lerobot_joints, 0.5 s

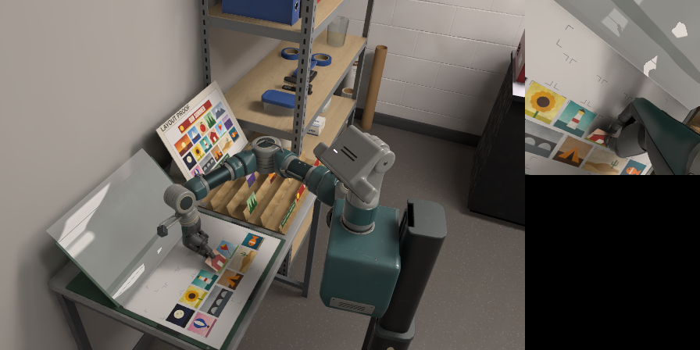R joints 83 36 -89 92 95 -98 72, 459 -86 31, -77 13 -62, 58 -26 -77, 0, tips 15 37 125, 17 50 125, 7 44 67, -10 42 59, -22 40 53. Torso joints 654. Base. Camera 117 784 1084, 16 -77 -62, -97 -23 3
{"j1.pos": 83.4, "j2.pos": 36.2, "j3.pos": -88.9, "j4.pos": 91.8, "j5.pos": 95.5, "j6.pos": -98.4, "j7.pos": 72.5, "grip.pos": 0, "thumb_x.pos": 14.9, "thumb_y.pos": 36.7, "thumb_z.pos": 124.6, "index_x.pos": 17.1, "index_y.pos": 50.4, "index_z.pos": 125.3, "middle_x.pos": 6.6, "middle_y.pos": 43.8, "middle_z.pos": 66.8, "ring_x.pos": -9.8, "ring_y.pos": 41.7, "ring_z.pos": 58.8, "little_x.pos": -21.7, "little_y.pos": 40.3, "little_z.pos": 53.3, "t1.pos": 653.9, "forward.pos": 0.0, "left.pos": 0.0, "turn_left.pos": 0.0}

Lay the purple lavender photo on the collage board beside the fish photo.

{"j1.pos": 83.4, "j2.pos": 36.2, "j3.pos": -88.9, "j4.pos": 91.8, "j5.pos": 95.5, "j6.pos": -98.4, "j7.pos": 72.5, "grip.pos": 10, "thumb_x.pos": 14.9, "thumb_y.pos": 29.9, "thumb_z.pos": 124.7, "index_x.pos": 14.7, "index_y.pos": 63.9, "index_z.pos": 125.3, "middle_x.pos": 6.7, "middle_y.pos": 42.7, "middle_z.pos": 72.4, "ring_x.pos": -9.8, "ring_y.pos": 40.4, "ring_z.pos": 65.8, "little_x.pos": -20.7, "little_y.pos": 38.8, "little_z.pos": 58.0, "t1.pos": 653.9, "forward.pos": 0.0, "left.pos": 0.1, "turn_left.pos": 0.0}
